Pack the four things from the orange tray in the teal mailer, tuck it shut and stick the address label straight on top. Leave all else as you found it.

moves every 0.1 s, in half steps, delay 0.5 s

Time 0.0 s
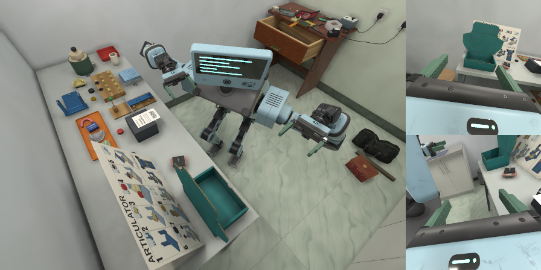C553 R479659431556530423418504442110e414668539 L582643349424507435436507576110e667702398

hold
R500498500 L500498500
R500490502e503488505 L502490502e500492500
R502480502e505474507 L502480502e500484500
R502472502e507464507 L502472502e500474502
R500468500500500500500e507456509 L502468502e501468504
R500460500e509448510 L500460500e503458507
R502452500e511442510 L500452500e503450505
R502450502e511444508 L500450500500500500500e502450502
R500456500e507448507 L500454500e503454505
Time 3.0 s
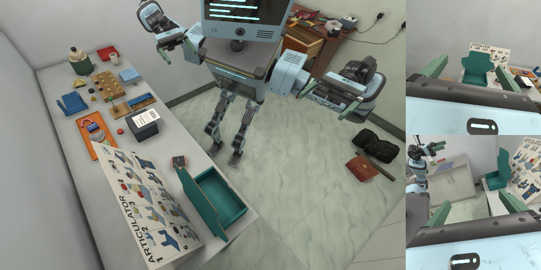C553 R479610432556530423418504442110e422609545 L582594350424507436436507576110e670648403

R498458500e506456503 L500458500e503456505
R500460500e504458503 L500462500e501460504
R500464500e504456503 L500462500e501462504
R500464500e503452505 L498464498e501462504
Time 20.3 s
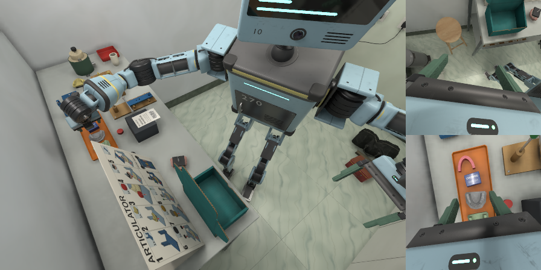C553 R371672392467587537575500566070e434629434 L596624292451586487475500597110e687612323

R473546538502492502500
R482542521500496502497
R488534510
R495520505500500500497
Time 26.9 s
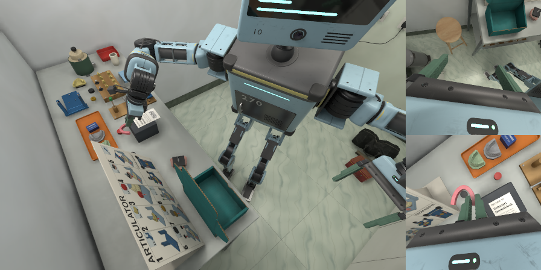C553 R426654377455588484467500594009e435621460 L596624292451586487475500597110e687612323

R596510459500488500500e505488412
R594510457500488500500e509470408
R593514453498490500500e518462404
R591518450498492502500e525458399
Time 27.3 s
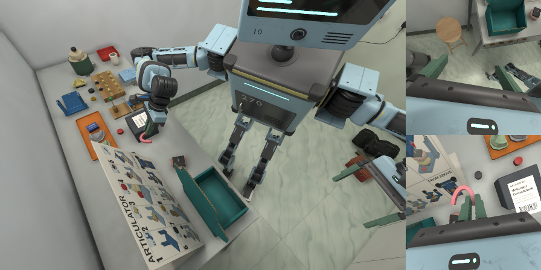C553 R450655366459588477451500587009e433626442 L596624292451586487475500597110e687612323

R588520446498494502500e536452396
R583520441498494502500e545448398
R578522436497496504500e555460400
R572526433497498504500e563490405
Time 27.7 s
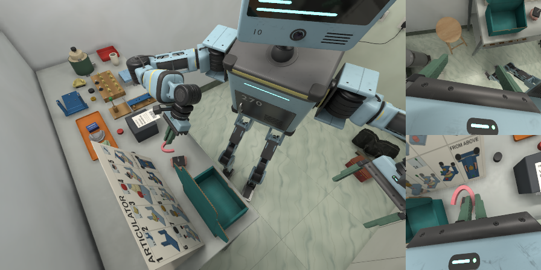C553 R468657358461588474444500583009e434623427 L596624292451586487475500597110e687612323

R566524432495500503500e563510417
R559528437495500503500e561518429
R548524445497500504500
R538518456497500504500
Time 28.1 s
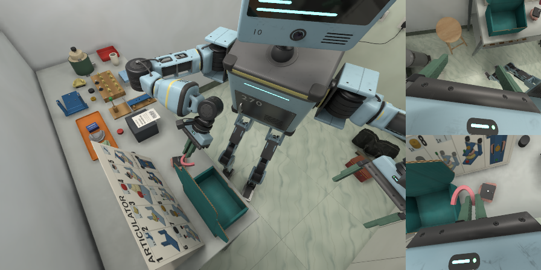C553 R489663343459586470440500580009e445611398 L596624292451586487475500597110e687612322

R520510475
R506502491498500500500
hold
hold
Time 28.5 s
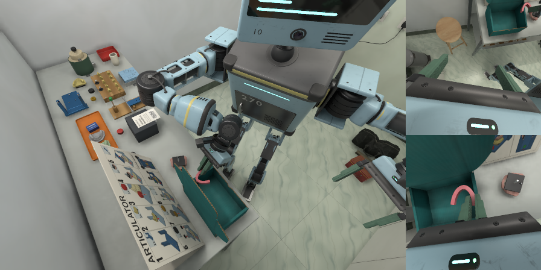C553 R501668329457584468441499580009e458613382 L596624292451586487475500597110e687612323

hold
hold
R491522494
R482544487
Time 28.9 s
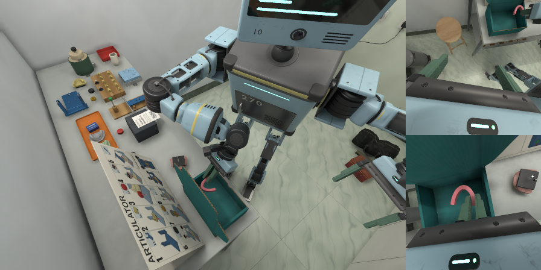C553 R504669326456584468441500581009e461614379 L596624292451586487475500597110e687612323

R477556482
R477556482
R482552487
R488544490
R491536492
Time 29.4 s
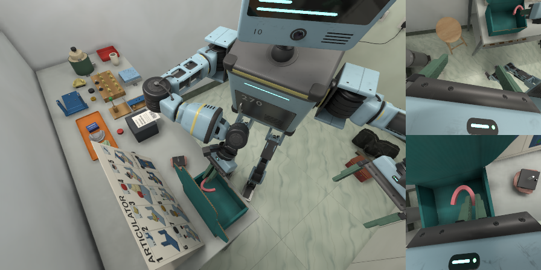C553 R503673325456584468441500581009e460617380 L596624292451586487475500597110e687612323

R495528495500500500509e502506498
R496514497e500502500
hold
hold
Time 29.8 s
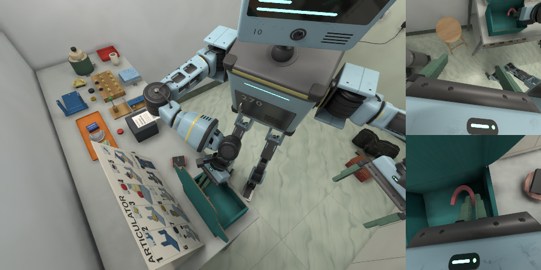C553 R498684322456584468441500581009e460623381 L596624292451586487475500597110e687612323

hold
hold
R507472505
R514442511
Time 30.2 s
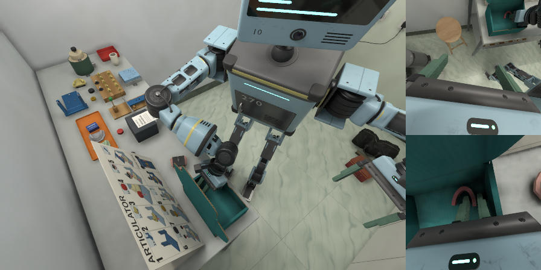C553 R497689321456584468441500581018e460624381 L596624292451586487475500597110e687612323

R519422519
R519418530e496452501
R498424548503500496500
R471438566
R449456577505498495500
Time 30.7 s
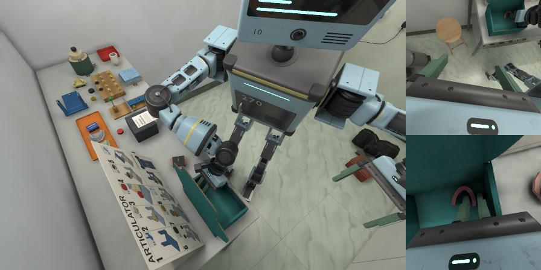C553 R498687321456584468441500581018e460624381 L596624292451586487475500597110e687612323

R436466579505498495500
R428474577505502495500e436484595
R423476572505506495500e442484602
R414480565505510497500e447488609
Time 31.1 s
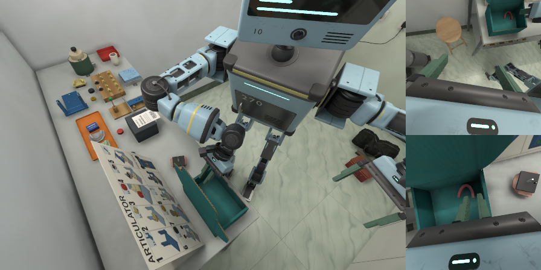C553 R500670328457584468441500580018e457614382 L596624292451586487475500597110e687611323

R409482558502514498500
R404490553502518498500
R401492546502522498540
R398494542500524500540
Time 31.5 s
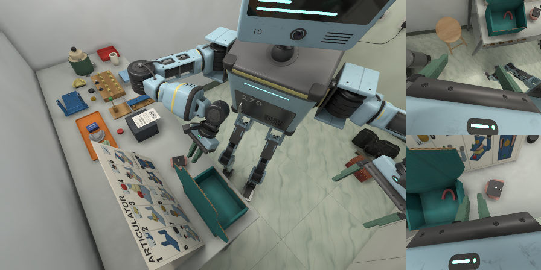C553 R488661345460587470440500580018e444610400 L596624292451586487475500597110e687612323

R396494539500526500540e492500586
R398494540500526500540
R398494538500524502530
R398496538500524502500
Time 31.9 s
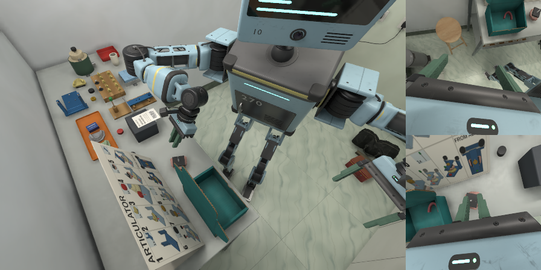C553 R466657360459588476450500587018e434609430 L596624292451586487475500597110e687612323

R398494538500526500500
R398494540500526500500
R398494540500524500500
R398494540502524500500
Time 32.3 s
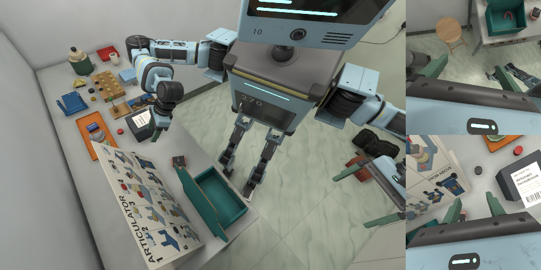C553 R443656369456588484468501595071e433610448 L596624292451586487475500597110e687612323

R398494540502526502500e503496519
R398494538500528502500e502492511
R401496534500528502500
R413502524500532502500
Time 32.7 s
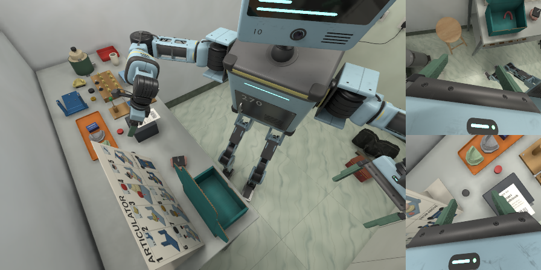C553 R424655377454588492484501599079e434612456 L596624292451586487475500597110e687612323

R429510510501536504500
R441512498503536505500
R451516492503536505500
R459518489501538504500
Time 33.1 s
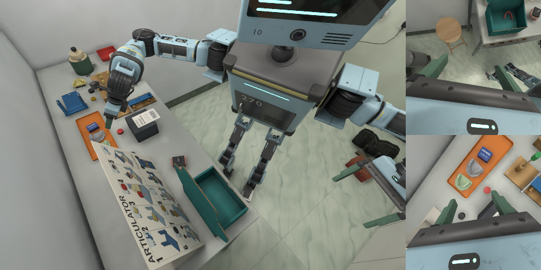C553 R401654386454589502504500600079e435611461 L596624292451586487475500597110e687612323

R467520490501538504500
R473524491503536505500
R477528494503536505500
R483534495503536505500
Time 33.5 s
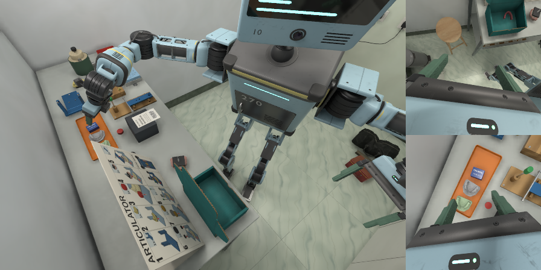C553 R383656389454587517532499595079e433612451 L596624292451586487475500597110e687612323

R488536498501536504500
R494538499501536504500
R498538502503534505500
R502534502503528505500
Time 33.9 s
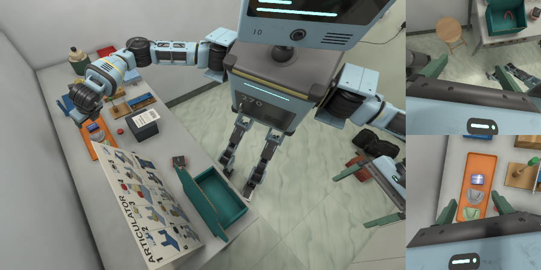C553 R376661387459586531558498582079e433613438 L596624292451586487475500597110e687612323

R502528500502520502500
R502516500500512502500
hold
hold
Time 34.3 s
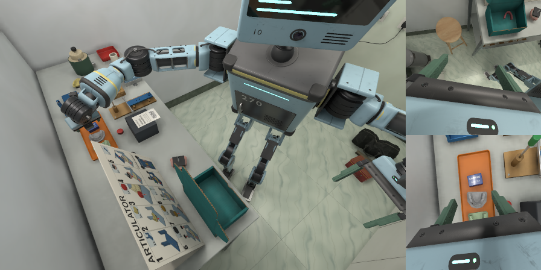C553 R374669387467584543578499562079e434617426 L596624292451586487475500597110e687612323

hold
R492524509
R487548520
R486558526
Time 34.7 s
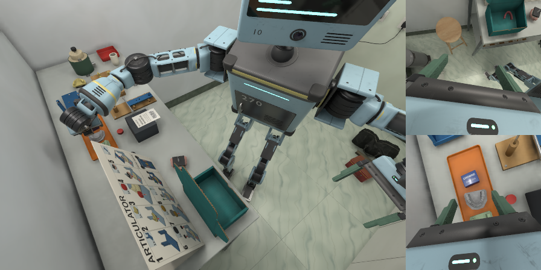C553 R374674387471583548586500551079e435619423 L596624292451586487475500597110e687612323

R486558522
R489548516
R494536509
R497518504
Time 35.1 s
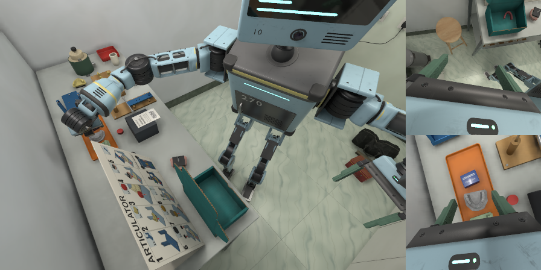C553 R373679390471583548586500551079e435621423 L596624292451586487475500597110e687612323

hold
hold
R500502500500500500460
R500502500500500500460
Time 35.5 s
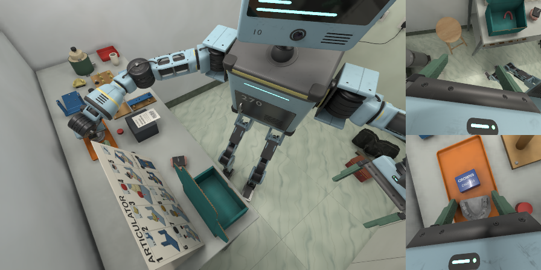C553 R370689393471583548586500551079e435626424 L596624292451586487475500597110e687612323

R500502500500498500460
R500500500500498500490
R500500500500500500490
R500500500500500500490
hold
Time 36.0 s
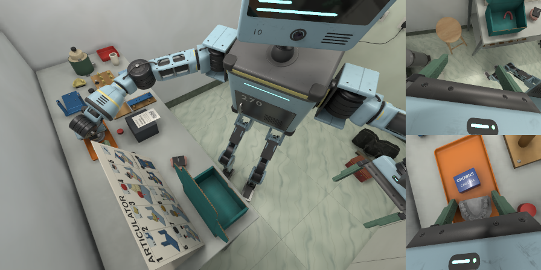C553 R370690394471583548586500551074e435626423 L596624292451586487475500597110e687612323

hold
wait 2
R498474500
R498444500500498500500
R500418500498496500500e492456525
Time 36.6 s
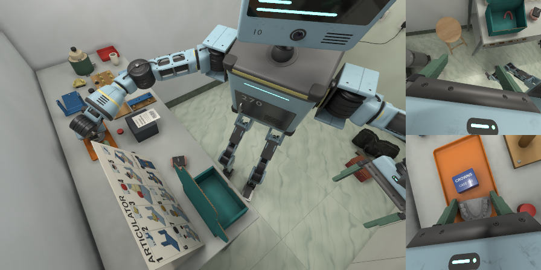C553 R370690394471583548585500552073e435626424 L596624292451586487475500597110e687612323

R502406500500492500500e492452525
R504404503500488498500
R508412501500480498500
R513434504498472498500
R519456505499468496500
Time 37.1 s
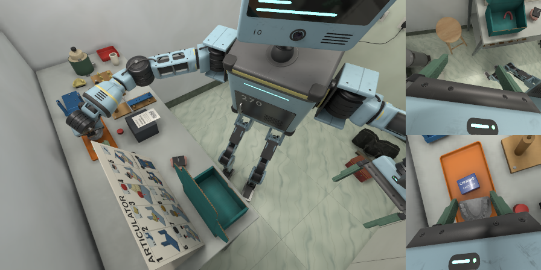C553 R370682393470583547585500553073e435624425 L596624292451586487475500597110e687612323

R523474506499466496500
R524482504497464495500
R522486504497464495500
R524488504499464496500
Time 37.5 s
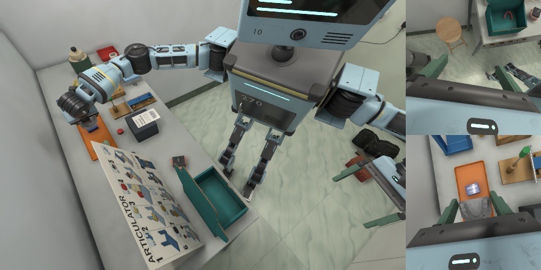C553 R371662393465583543577500563073e433614433 L596624292451586487475500597110e687612323

R526492502499464496500
R528492503497464495500
R533492499497464495500
R537494498499464496500
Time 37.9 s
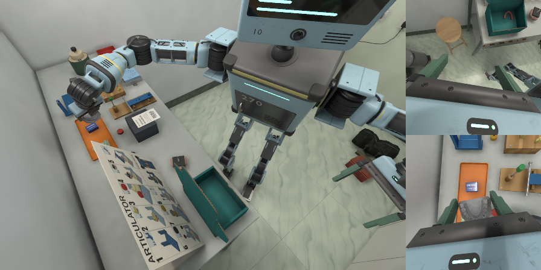C553 R377657395458585531558499581073e433612446 L596624292451586487475500597110e687612323

R548494492499464496500
R561496484499466496500
R578500472498470498500
R591504463500474500500
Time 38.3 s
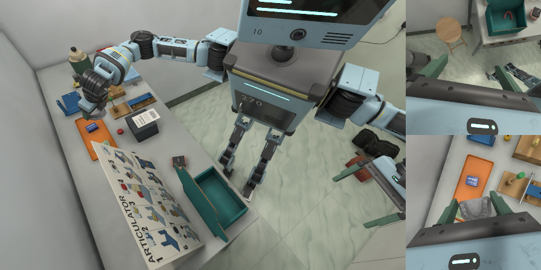C553 R384654395453587515530500595073e434612459 L596624292451586487475500597110e687612323

R596506459500476500500e496494487
R596506457500478498500e495492481
R598504458500478498500e493492470
R598504458500476498500
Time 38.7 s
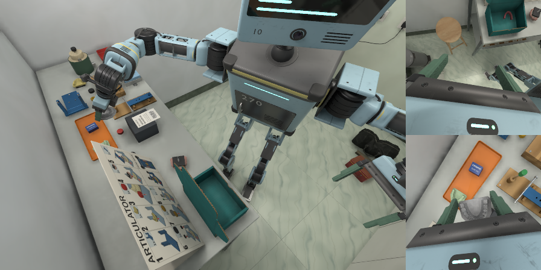C553 R394653392453588503507500600073e436613465 L596624292451586487475500597110e687612323

R598504458500476500500
R598506458500478500500
R598506458500478500500
R598506458500476498500e494492436
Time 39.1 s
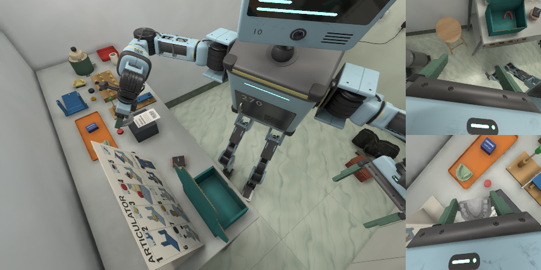C553 R415655383453588495489500599073e435612463 L596624292451586487475500597110e687612323

R598506458500476498500e500486425
R598504458500478500500e504488416
R597504453500478500500e507494410
R593510451500480500500e514496403
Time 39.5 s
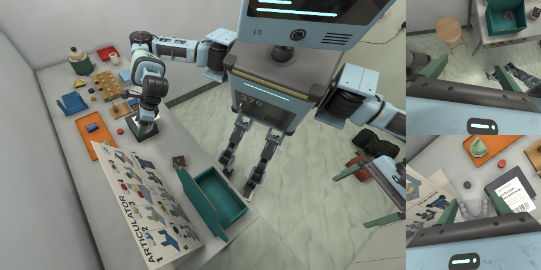C553 R440656372455588486469500595073e433611450 L596624292451586487475500597110e687612323

R590508444498482500500e523496398
R587510440498484500500e532500396
R582512435500486502500e540500395
R579512430498490502500e547500398
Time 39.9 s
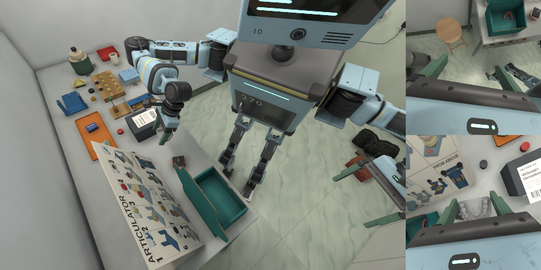C553 R458657364458588479455500589073e433609437 L596624292451586487475500597110e687611323

R573514425498492502500
R568518420497494504500
R563518417
R559518415495500503500
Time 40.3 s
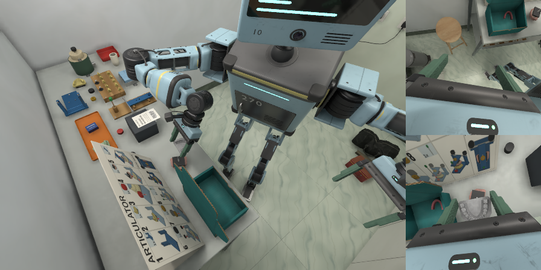C553 R480659349460588473443500582073e440608409 L596624292451586487475500597110e687612323

R555518414495500503500e568506430
R553518414495500503500
R551516415495500503500
R546514420495500503500
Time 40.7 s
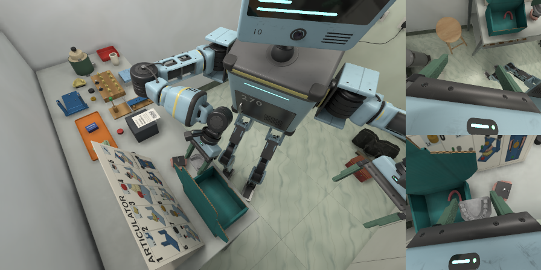C553 R493662334459586470440500580073e449609393 L596624292451586487475500597110e687612323

R538514433497500504500
R529510448497500504500
R515504470
R504502490498500500500
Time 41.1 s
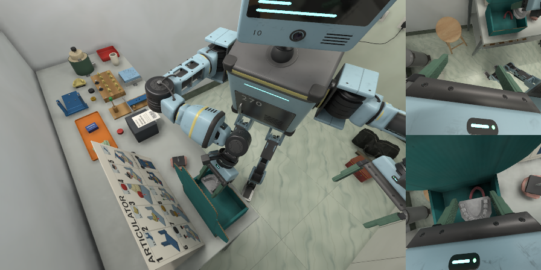C553 R505667315457585468440500580073e464612377 L596624292451586487475500597110e687612322

R498500500
hold
hold
hold
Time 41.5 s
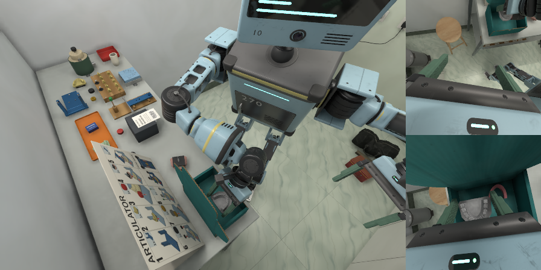C553 R513669301455583467441500580073e478614368 L596624292451586487475500597110e687612322

R491520494
R482544487
R476558484
R477558482
R480554487
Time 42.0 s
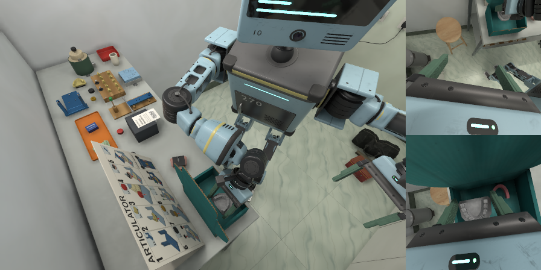C553 R513670301455583467441500580073e479615367 L596624292451586487475500597110e687612322

R486546489
R489534492
R494526497500500500510
R498514498500500500509
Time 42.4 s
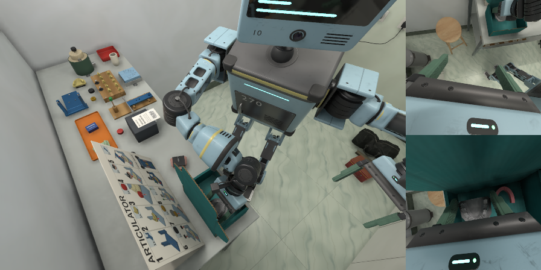C553 R509679298455583467441500580073e478619367 L596624292451586487475500597110e687612322

hold
R500500500
hold
hold
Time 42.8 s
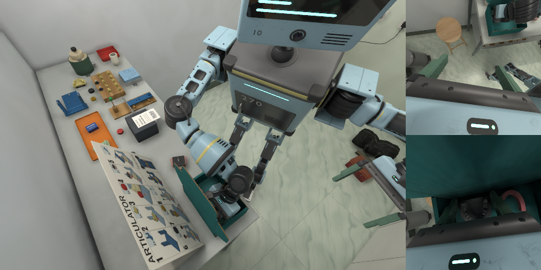C553 R506688296455583467441500581073e479625368 L596624292451586487475500597110e687612322

R507472505
R514444511e496462499
R521424520
R521418532
R501430553502500498500
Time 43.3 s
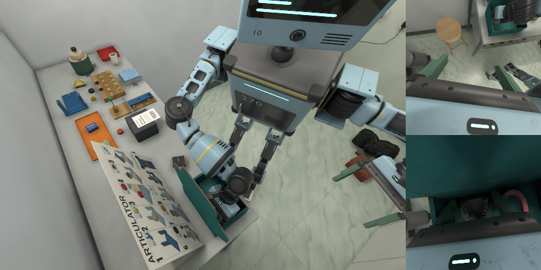C553 R506690296455583467441500581082e479626368 L596624292451586487475500597110e687612322

R476446573503498496500
R456464584503498496500
R446476590505500497500
R444482590505500497500
